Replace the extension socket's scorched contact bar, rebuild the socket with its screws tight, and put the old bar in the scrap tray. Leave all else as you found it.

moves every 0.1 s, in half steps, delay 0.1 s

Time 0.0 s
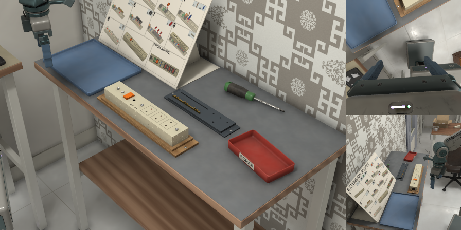C537 R412690582500600500534500406110e374596510

hold
R500496500
R500484500e500484500
R500468500e500466500
R500454500e500456500
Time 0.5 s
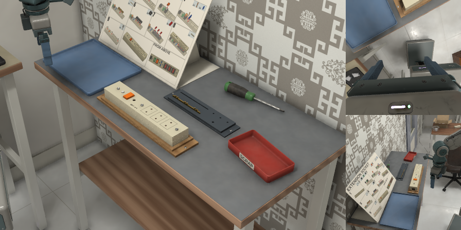C537 R412687582500600500534500406110e373595510

R500448500e498456497
R500448500e498458497
R500454500e499458498
R500460500e500458500
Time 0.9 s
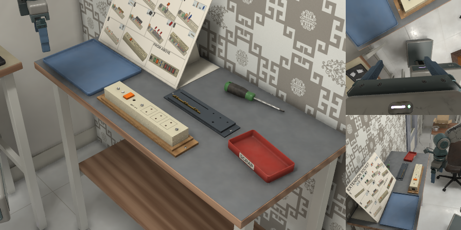C537 R412677582500600500534500406110e373586509

R500460500e500458500
R499460498e500458500
R500460500e500458500
R500462500e501458502
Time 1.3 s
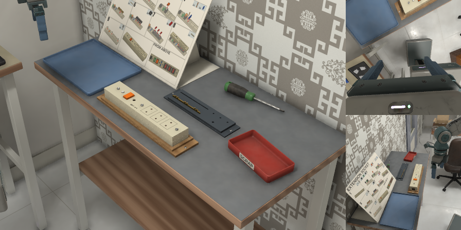C537 R412668582500600500534500406110e373577509

R500472500e503460505
Re502476503
hold
hold
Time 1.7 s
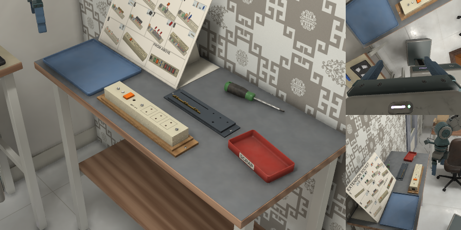C537 R412664582500600500534500406110e374569510

hold
hold
B501500499
B508500491
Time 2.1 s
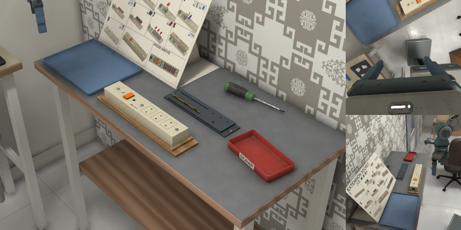C537 R412663582500600500534500406110e374569510

B521500476
R507500500 B537499457
B549497442
B557496433
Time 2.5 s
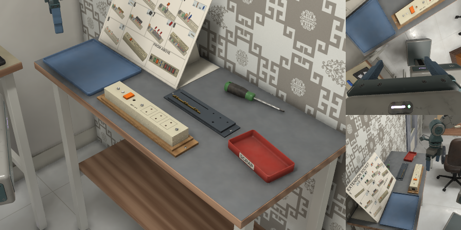C537 R429663580501600500527500404110e382569511

B561496432
B560496436
B553497441
B543498452
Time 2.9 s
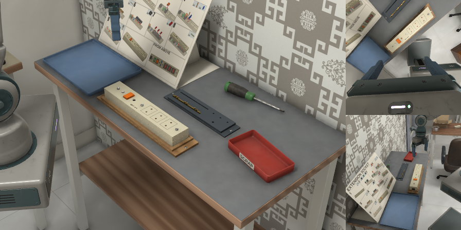C537 R474664568500600500505500400110e415569511

B529499468
B514499485
R494498502
hold
